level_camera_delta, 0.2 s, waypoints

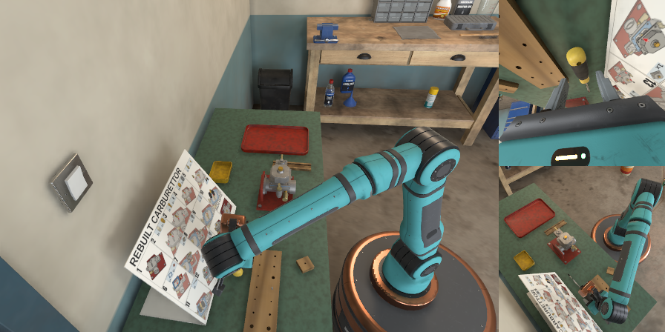R -71 814 503, 7 86 50, -99 0 15, 52. Camera 871, -3 66 75, 100 4 0

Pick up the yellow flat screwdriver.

R501531499500499500500
